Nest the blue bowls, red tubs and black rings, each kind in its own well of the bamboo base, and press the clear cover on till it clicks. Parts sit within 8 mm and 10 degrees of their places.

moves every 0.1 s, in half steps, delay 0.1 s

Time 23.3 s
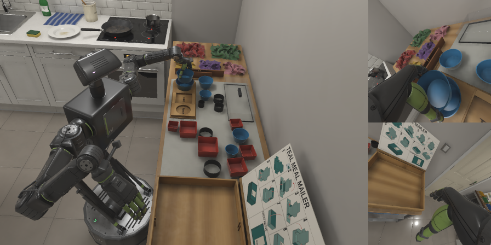C543 R463708367499600500590501457096t515488623i521606624m504606625r487607622l472604602e384709364 L515752634500600499447499416096t514517621i521390621m504392625r488396622l472397603e429728619

L501498497t499491502i500506502m500506501r500502501
hold
L503498497
L505498496
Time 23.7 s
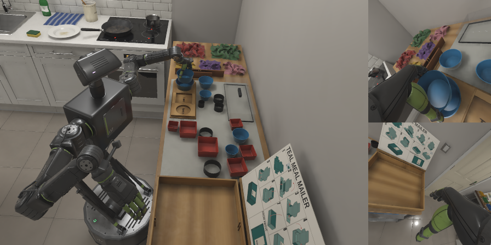C543 R463709367499600500590501457096t515488623i521606624m504606625r487607622l472604602e384709364 L515752634500600500446500416096t515516621i521389621m504392625r488395622l472397603e429728619

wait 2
L499498498
hold
L497502497
L492508492
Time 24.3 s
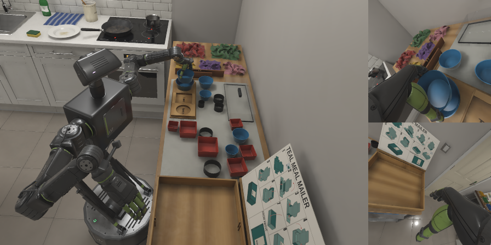C543 R463709367499600500590501457096t515488623i521606624m504606625r487607622l472604602e384709364 L515752634500600500446500416096t515516621i521389621m504391625r488395622l472397603e429728619

L492520492499500498500
L496534495
L499540498
L501536497
